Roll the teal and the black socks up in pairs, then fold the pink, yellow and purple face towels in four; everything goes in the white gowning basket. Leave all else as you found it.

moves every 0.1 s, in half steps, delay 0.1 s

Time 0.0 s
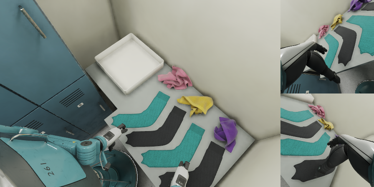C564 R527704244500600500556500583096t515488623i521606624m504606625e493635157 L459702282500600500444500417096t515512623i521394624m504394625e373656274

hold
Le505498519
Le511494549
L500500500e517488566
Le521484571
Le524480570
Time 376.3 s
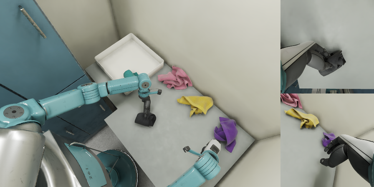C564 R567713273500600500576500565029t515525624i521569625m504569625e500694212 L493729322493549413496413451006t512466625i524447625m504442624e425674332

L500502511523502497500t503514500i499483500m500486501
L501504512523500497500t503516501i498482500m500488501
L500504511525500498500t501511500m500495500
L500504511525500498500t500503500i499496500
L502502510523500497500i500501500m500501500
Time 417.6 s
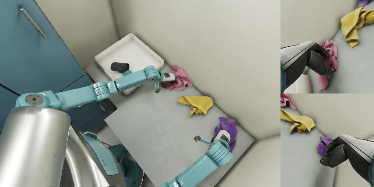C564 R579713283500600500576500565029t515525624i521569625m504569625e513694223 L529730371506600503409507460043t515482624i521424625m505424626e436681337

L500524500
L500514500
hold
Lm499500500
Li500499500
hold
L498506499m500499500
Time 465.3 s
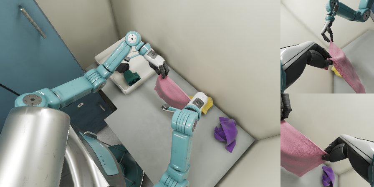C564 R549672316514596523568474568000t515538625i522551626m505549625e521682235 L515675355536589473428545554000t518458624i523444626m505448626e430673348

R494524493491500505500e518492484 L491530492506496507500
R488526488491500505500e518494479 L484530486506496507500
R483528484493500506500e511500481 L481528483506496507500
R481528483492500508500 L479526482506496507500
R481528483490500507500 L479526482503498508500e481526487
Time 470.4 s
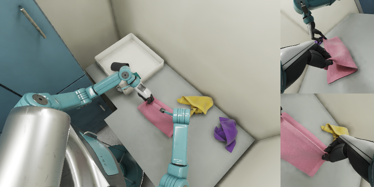C564 R536721310480595476563531571000t515539625i522551626m505549625e521683233 L496723341521597486419525553000t518458624i523444626m505448626e406696335

R514522517498500504500 L510520513498502495500
R512524516497498503500 L509522515496502494500
R513524515497498503500 L510522513496502494500
R512522512497498503500 L508520512498502495500
R510520511 L507516510497500497500
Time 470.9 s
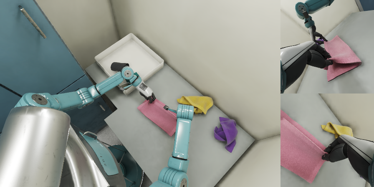C564 R540728314477593472561536570000t515539625i522551626m505549625e521680239 L499729345525595483422531554000t518458624i523444626m505448626e409696335

R508516508499498502500 L506512507497500497500
R504510506 L505510504
hold
R502502501
hold
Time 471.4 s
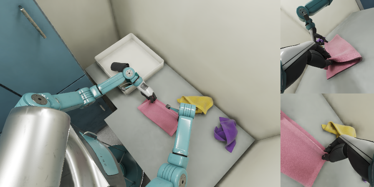C564 R542731316476593471560538571000t515539625i522551626m505549625e520679242 L501732346528594481423534554000t518458624i523444626m505448626e410695335

hold
hold
R501500503 L496502500
R502500505 L494502499
R504500506 L494502499
R506502507 L494502499
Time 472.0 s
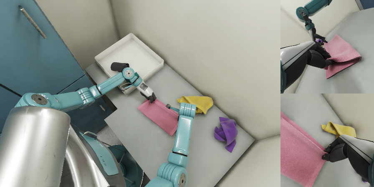C564 R542732316476593471560537571000t515539625i522551626m505549625e520678243 L500732346528594481423534554000t518458624i523444626m505448626e410695335

L496502500
hold
hold
R503498503503500497500t504532485m500492495 L494500504501502503500t500472486
R506498507504500495500t502520491i498490495m499500498 L490498507504502506500t499483492i497511495m499503497
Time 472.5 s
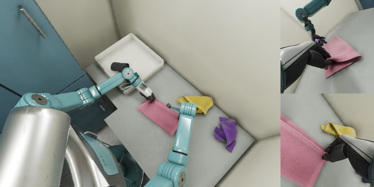C564 R543732317476593471560537571000t515539625i522551626m505549625e519678244 L499732346527594481423533554000t518458624i523444626m505448626e409696334

R508498508507500494500t501496498i500511501m499511500 L490498509506500507500t498505499i498495499m499489500
R508498506507500494500t500479500i500524500m499523501 L490498509505500509500t497520500i499485500m499481499
R508498506507500494500t501475500i500524499m500520501 L489496506505500509500t498523500i499483500
R506496507507500494500m500515500 L491496505506500507500m500488499
R504494506507500494500t500492499m500508500 L491496505506500507500t500507500i500495500m500495500
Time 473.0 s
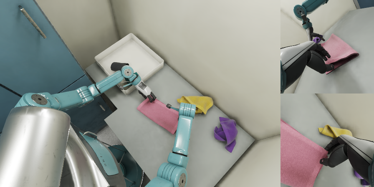C564 R545731320481596477562530573038t515520625i521574626m504571625e520679243 L496732348521597485421525556032t515476624i521429625m504430625e408695336

R503494503507500494500t500499500 L493494506505500509500i500499500
R503494503510500493500 L493492506505500509500
R503492503510500493500 L493492506504498506500i500501500
R503490503507500494500 L493490506506498507500
R503488503507500494500i500499500 L492490503505500509500
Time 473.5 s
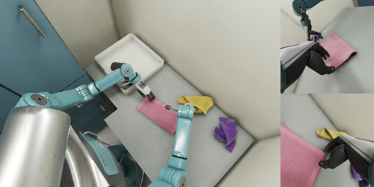C564 R546729321487598484563521575046t515516625i521578625m504577625e520681239 L494730350514598490419518556038t515480624i521427625m504427625e407694338

R503488503507500494500 L494488504505500509500
R501486503507500494500 L494490504506498507500
R500486500506498496500 L498486504504498506500
R502486496503496497500 L502484505502496505500
R502480495506492496500 L508476512503494508500
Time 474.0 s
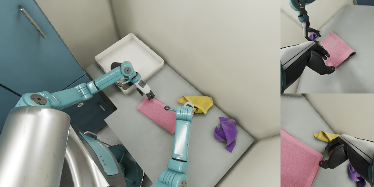C564 R546726321492599490563513576046t515516625i521577625m504577625e520682237 L492727351508600494418510556038t515480624i521427625m504427625e407692340

R503472493507488494500 L512468518507492510500
R501468492507488494500 L516464524507492510500
R501470494507490494500 L518464528505490509500
R498472495505492498500 L519466532502490505500
R498474495503496499500 L521468536501490503500
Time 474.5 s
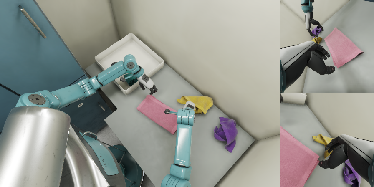C564 R547719320497600495556505583046t515516625i521577625m504577625e523682232 L496718357500600499413500549038t515480624i521427625m504427625e413687344

R499474497 L524470539500490500500
R499478497500498500500 L525472542500488500500
R499480497 L528476545501488498500
R500482496500498500500 L529478548501490498500
R500486496501498498500 L528482545500492500500
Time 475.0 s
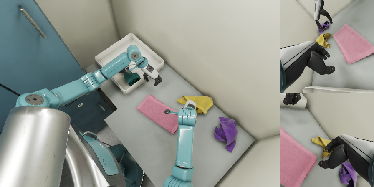C564 R547712319498600496554505584046t515516625i521577625m504577625e525681231 L503711368500600499409500540038t515480624i521427625m504427625e421680348

R499490497 L526486540500492500500
R498496499500498500500 L521492531502494501500
R500498500 L514494523503496499500
R500498500 L508498512
L503500503500498500500
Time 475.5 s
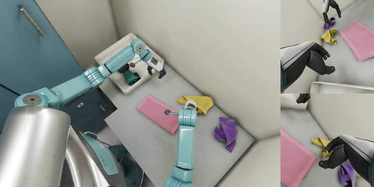C564 R546710318498600496553504585046t515516625i521577625m504577625e525681230 L508708377500600500407500535038t515480624i521427625m504427625e428672351

hold
hold
hold
hold
R503502497497494501500
R508504492494488499500
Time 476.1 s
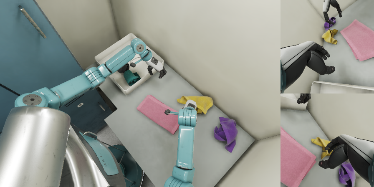C564 R546710318498600496553504585046t515516625i521577625m504577625e525681230 L508708377500600500406500535038t515480624i521427625m504427625e429672351

R509506489489484500500e498498505
R510508487487478501500e491504511
R509512484486470502500e490504513
R511514481485464504500e492502514
R507516479484458506500e491500516
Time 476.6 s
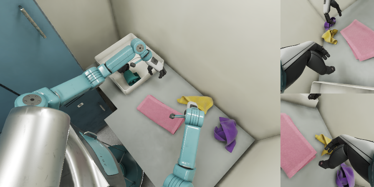C564 R549713314499599485534514593046t515516625i521577625m504577625e525681232 L508708377500600500406500535038t515480624i521427625m504427625e428672351

R503516479488452508500e490500518
R498516479493446510500e488502517
R494518480498442510500e488502517
R489520484503440512500e488502517
R486518487508440512500e488500517
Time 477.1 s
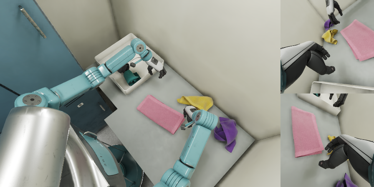C564 R549717309500598478486521597046t515516625i521577625m504577625e522681236 L508708377500600500406500535038t515480624i521427625m504427625e428672351

R482516490514442513500e488500517
R479514493520446513500e489502515
R477514497523450512500e490502513
R478512499524454510500e490500513
R479508502524462510500e493500512
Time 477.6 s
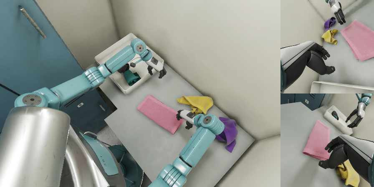C564 R543721308496600494440502580046t515516625i521577625m504577625e519682240 L508708377500600500406500535038t515480624i521427625m504427625e428672351

R481506503522470510500e493500510
R486504502517476505500e495500507
R490502502512484503500e496500505
R493500501506492501500e497500501
R497500501502498501500
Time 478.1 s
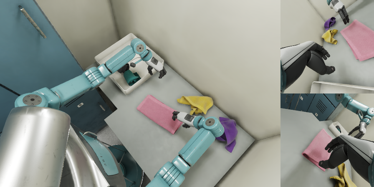C564 R539722309489599508423486563046t515516625i521577625m504577625e517682242 L508708377500600500406500535038t515480624i521427625m504427625e428672351

hold
hold
R500504500t500501500i500499500m500499500
R500508500
R500514500e506500492
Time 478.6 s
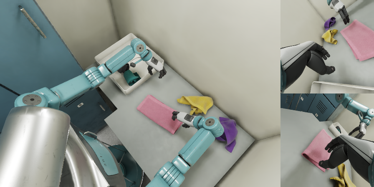C564 R539723309489599509423486563045t515516625i521577625m504577625e517681242 L508708377500600500406500535038t515480624i521427625m504427625e428671351

R500518500e508500491
R500522500e505500493
R497526501e503500497
R497528501e503498497
R499528502e503498497
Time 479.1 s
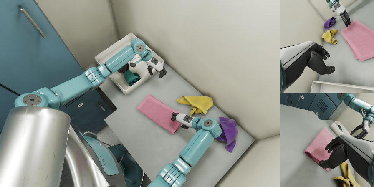C564 R538729309489599508423486563044t515517625i521576625m504576625e518681241 L508708377500600500406500535038t515480624i521427625m504427625e429672351

R499524502
R499520502
R499516502
R500510500
hold
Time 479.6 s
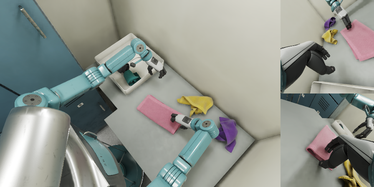C564 R538734309489599508423486563044t515517625i521576625m504576625e519681241 L508708377500600500406500535038t515480624i521427625m504427625e428672351

R500502500
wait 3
R500502500
R498504499
R499506502
R499508502
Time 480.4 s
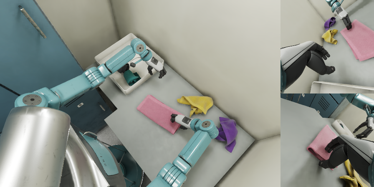C564 R538735309489599509423486563044t515517625i521576625m504576625e519681241 L508708377500600500406500535038t515480624i521427625m504427625e428672351

hold
R498508499
R498506499t499501500
Rt498501500
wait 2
Rt499505500i500496500m500495500
hold
Rt499505500i500496500m500495500
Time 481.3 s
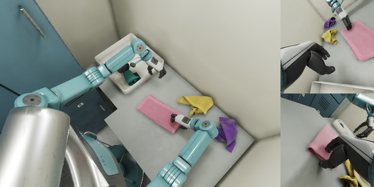C564 R538735309490599508423487563043t516517625i521575625m504575625e519681241 L508708377500600500406500535038t515480624i521427625m504427625e428672351

Rt500505500i500496500m500495500
Rt500505500i500496500m500495500
Rt500505500i500496500m500495500
Rt500506500i500496500m500494500
Rt500506500i500496501m500494500
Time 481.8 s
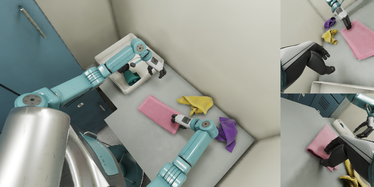C564 R538735309490599508423487563030t515523625i521569625m504567626e519681241 L508708377500600500406500535038t515480624i521427625m504427625e428672351

Rt500506499i500496500m500494499
Rt500506500i500494500m500494500
R500506500t500505500i500493500m500494500
Rt500505500m500495500 L500500500
R501506498t500506500i500493500m500494500
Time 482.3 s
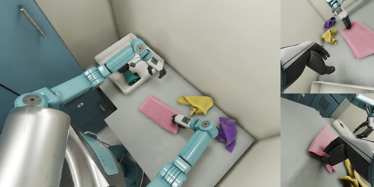C564 R538736310489599509423486563015t516530625i521562626m504560626e519680241 L508708377500600500406500535038t515480624i521427625m504427625e428672351

Rt499506500i500493500m500494500
Rt499506499i500492499m500494499
Rt499508499i500491498m500499499
Rt500504499i500491498
Rt501513496i499490497m501495498
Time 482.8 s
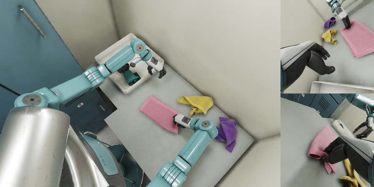C564 R538735310489599509423486562006t515534625i521555627m504555626e519680242 L508708377500600500406500535038t515480624i521427625m504427625e428672351

Rt502524491i499483493m501490497
Rt503532486i498478490m501488495
Ri497479490
Rm500489495
hold
R501506498
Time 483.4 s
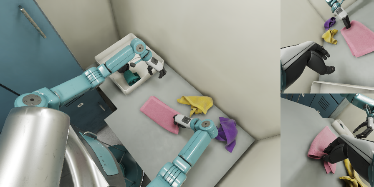C564 R538735310489599509423486563000t515537625i522552626m504553625e519680242 L508708377500600500406500535038t515480624i521427625m504427625e428672351

hold
Rt504531486i497479490
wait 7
R502506496
hold
hold
hold
R501508498
hold
hold
R500498500
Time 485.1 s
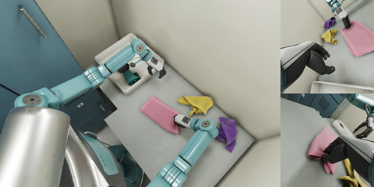C564 R538735310489599509423486563000t515537625i522552626m503552625e519680241 L508708377500600500406500535038t515480624i521427625m504427625e428672351

R498496499
R496488500499500497500
R495478502497500497500
R491470505
R490468509497500497500
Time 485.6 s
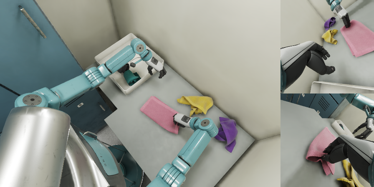C564 R537732310491599508423488563000t515537625i522552626m503551625e518682241 L508708377500600500406500535038t515480624i521427625m504427625e428672351

R487468510497500497500e507498494
R486468511497500497500e515494491
R486468511497500497500e514492493
R483468514497500497500e510492498
R478470515497500497500e509490500
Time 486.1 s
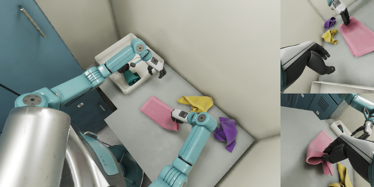C564 R534723313494600505423492563000t515537625i522552626m503551625e520681239 L508708377500600500406500535038t515480624i521427625m504427625e428672351

R478474516496500498500e505492504
R477476518496500498500e500494511
R477478518497500497500e500492509
R475480517497500497500e504490506
R475482517497500497500e502490510
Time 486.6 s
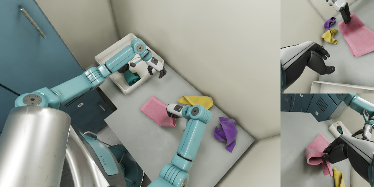C564 R528716317498600502423497563000t515537625i521551626m503551625e521679241 L508708377500600500406500535038t515480624i521427625m504427625e428672351

R474486519497500497500
R473486521498500495500
R471488522495500496500
R471488522495500496500
R473490521497500497500
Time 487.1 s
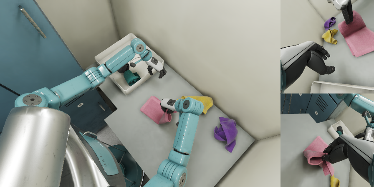C564 R521712323501600498422502563000t515537625i521551626m503551625e520677245 L508708377500600500406500535038t515480624i521427625m504427625e428672351

R475494517497500497500
R481496513
R487498510499500497500
hold
R499500502
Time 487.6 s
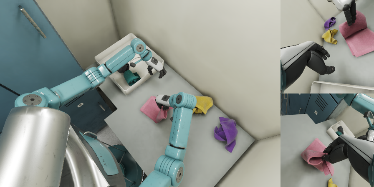C564 R516711326504600496422506563000t515537625i521551626m503551625e517675249 L508708377500600500406500535038t515480624i521427625m504427625e428672351

hold
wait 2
R497500503
R493502506
R487506510499500497500
R481508513
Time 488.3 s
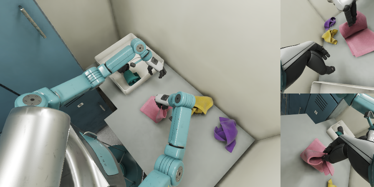C564 R515712327504600496423506563000t515537625i521551626m503551625e517675249 L508708377500600500406500535038t515480624i521427625m504427625e428672351

R478510516497500497500e494492513
R477512518e499488513
R477514518497502497500e501486512
R475516517497500497500e499486513
R478516516497500497500e498486514
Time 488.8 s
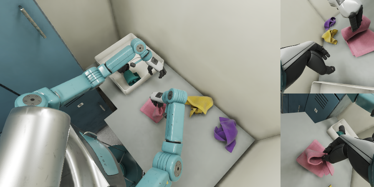C564 R509715332508600494423510563000t515537625i521551626m503551625e516673253 L508708377500600500406500535038t515480624i521427625m504427625e428672351

R478518516497500497500e496486514
R479520517e496486514
R478522515499500497500e494486515
R480522515497500497500e491486516
R481524513497500497500e490486518
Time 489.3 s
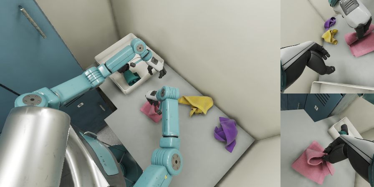C564 R503720336510599491423514563000t515537625i521551626m503551625e514669257 L508708377500600500406500535038t515480624i521427625m504427625e428672351

R484526512e491488516
R484524512499500497500e489488515
R487524510499500497500e487492514
R490522507499500497500e488494512
R493518506e490496509
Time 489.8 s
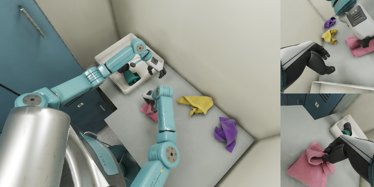C564 R499727339513599489424517562000t515537625i521551626m503551625e511666261 L508708377500600500406500535038t515480624i521427625m504427625e428672351

R494512504e495496507
R497506503
hold
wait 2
Rt503526488i498484492m501494496
R497500503501500503500t501509496i499500498m501506500
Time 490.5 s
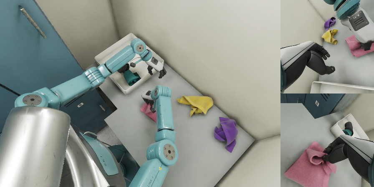C564 R498729340513599489424517562000t515537625i521551626m503551625e510665263 L508708377500600500406500535038t515480624i521427625m504427625e428672351

R493500506503500503500t500488500i500516501m501518501e502496501
R490498507504500506500t500479500i500524500m501522501e504494500
R490496509506500507500t501476500i500522499m501518500e503496499
R487498510508500508500t500487500i500512499m500510500e500498500
R485498509506500507500t500496500i500503500
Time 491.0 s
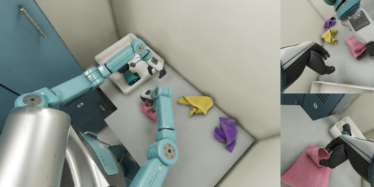C564 R496728342509599493423511563042t515518624i521576625m504574625e510664263 L508708377500600500406500535038t515480624i521427625m504427625e428672351

R487496510506500507500t500501500
R486496511506500507500i500499500
R486496511506500507500e501496503
R487494510506500507500e505494502
R490492507506500507500e504496500
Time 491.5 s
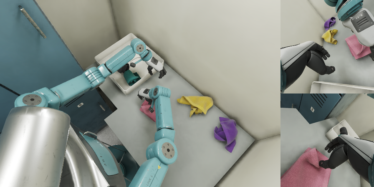C564 R492727345503600498423503563044t515517624i521576625m504576626e510664263 L508708377500600500406500535038t515480624i521427625m504427625e428672351

R490490507506500507500e504496500
R491488505504500506500e507494499
R494484504504500506500e510494498
R496480505e511492496
R497482501503500503500e513492495
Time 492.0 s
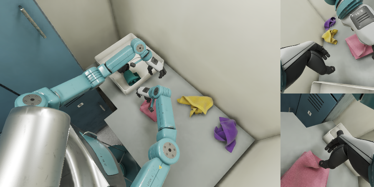C564 R490724346497600503423496563044t515517624i521576625m504576626e511663263 L508708377500600500406500535038t515480624i521427625m504427625e428672351

R500484500503502503500e516492494
R500482500e516488494
R500482500502502501500e515488496
R501482498501504503500
R503482499
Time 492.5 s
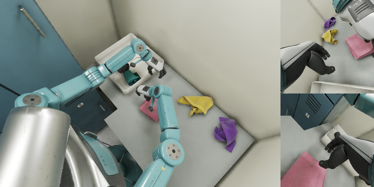C564 R489719346495600505424493564044t515517624i521576625m504576626e515660262 L508708377500600500406500535038t515480624i521427625m504427625e428672351

R503482497502502501500
R503482497502504501500
R503484497
R503486497499502502500
R503490497
